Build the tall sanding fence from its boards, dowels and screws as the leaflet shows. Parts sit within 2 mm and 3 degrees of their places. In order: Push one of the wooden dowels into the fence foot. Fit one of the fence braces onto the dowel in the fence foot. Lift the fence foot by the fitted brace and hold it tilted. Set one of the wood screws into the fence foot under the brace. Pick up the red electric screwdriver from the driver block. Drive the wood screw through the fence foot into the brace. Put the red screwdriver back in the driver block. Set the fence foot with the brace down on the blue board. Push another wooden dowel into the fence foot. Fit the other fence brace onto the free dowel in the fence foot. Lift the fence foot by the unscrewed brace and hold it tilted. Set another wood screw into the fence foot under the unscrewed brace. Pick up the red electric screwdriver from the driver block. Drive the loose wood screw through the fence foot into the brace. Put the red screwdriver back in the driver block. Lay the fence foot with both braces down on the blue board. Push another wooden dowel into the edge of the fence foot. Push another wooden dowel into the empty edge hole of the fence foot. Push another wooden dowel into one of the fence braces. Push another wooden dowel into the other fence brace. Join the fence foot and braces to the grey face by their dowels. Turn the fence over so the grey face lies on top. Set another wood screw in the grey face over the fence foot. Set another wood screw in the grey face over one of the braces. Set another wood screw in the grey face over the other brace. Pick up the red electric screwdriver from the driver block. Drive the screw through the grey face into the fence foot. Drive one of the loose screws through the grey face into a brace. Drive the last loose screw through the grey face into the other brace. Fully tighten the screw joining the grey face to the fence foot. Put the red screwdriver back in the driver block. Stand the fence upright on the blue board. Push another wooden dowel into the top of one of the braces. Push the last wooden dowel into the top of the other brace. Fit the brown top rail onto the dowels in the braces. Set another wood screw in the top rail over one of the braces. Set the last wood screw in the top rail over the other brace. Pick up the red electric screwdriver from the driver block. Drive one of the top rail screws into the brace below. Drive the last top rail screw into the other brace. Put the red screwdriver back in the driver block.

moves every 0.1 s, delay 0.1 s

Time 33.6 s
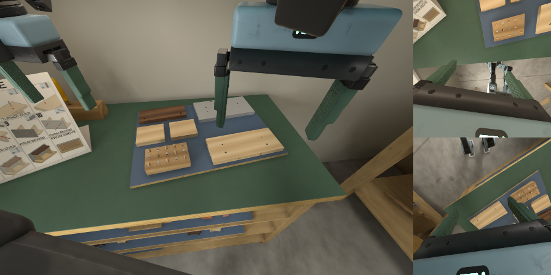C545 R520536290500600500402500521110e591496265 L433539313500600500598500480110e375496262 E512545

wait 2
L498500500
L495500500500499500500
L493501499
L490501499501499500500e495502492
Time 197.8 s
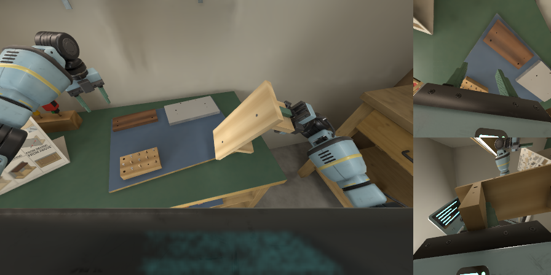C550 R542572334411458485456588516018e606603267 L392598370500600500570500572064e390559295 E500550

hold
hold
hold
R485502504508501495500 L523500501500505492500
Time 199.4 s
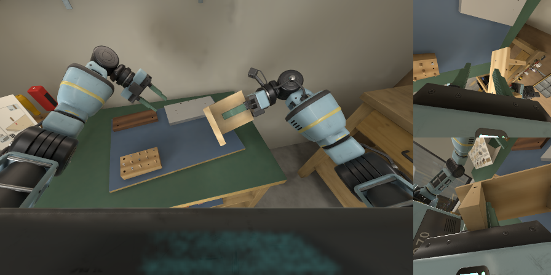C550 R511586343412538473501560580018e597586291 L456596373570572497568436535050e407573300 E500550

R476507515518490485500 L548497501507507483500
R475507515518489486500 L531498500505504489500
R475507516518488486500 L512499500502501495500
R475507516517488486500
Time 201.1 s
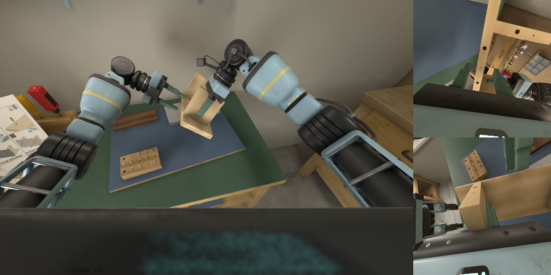C550 R493592355445580475489522597018e569565309 L472595374583556497555420525050e416578301 E500550

L520517497497498499500
R501499500 L518514498
L511507499
L505503499
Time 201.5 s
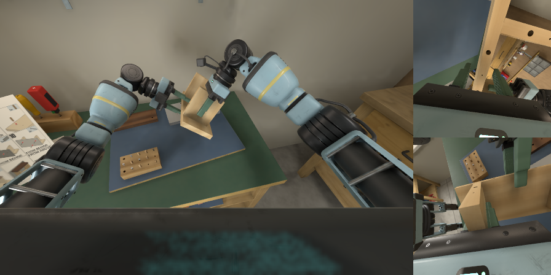C550 R493592354445580475489522597018e569565308 L479601373583555497554420528050e419582300 E500550

hold
L500500500500500500460
L500500500500500500460
L500499499500500500460
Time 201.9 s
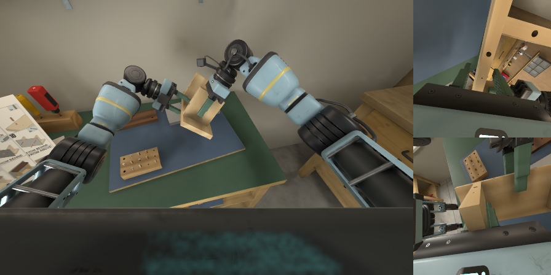C550 R493592355445580475489522597018e570565309 L480602373583555497554420528049e420582300 E500550

L500499499500500500466
hold
hold
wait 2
R500500500501500500527
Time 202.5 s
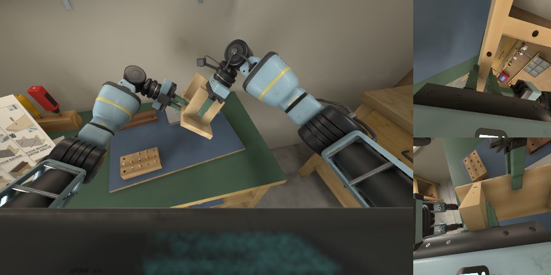C550 R493592355445580476489522597018e570565309 L480602373583555497554421528018e420582300 E500550

hold
L500499500
hold
hold
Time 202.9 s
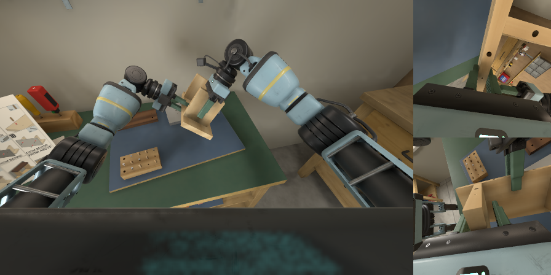C550 R493592355445580476489522597045e570565309 L480602373583556496555421528018e420582300 E500550

hold
R504493502
R516477507
R527462511
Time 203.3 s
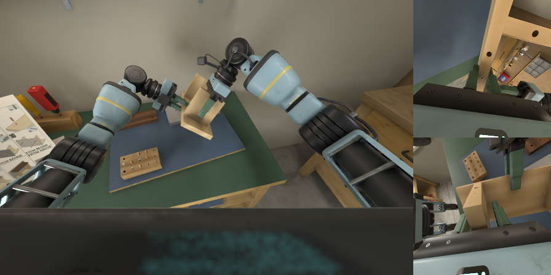C550 R495590355445580476489522597045e570564309 L480602373583556496555421528018e420582300 E500550

R532457511
R534465506 L501499499504502501500
R541481496 L505501499513507506500
R547495486 L508501499520512511500
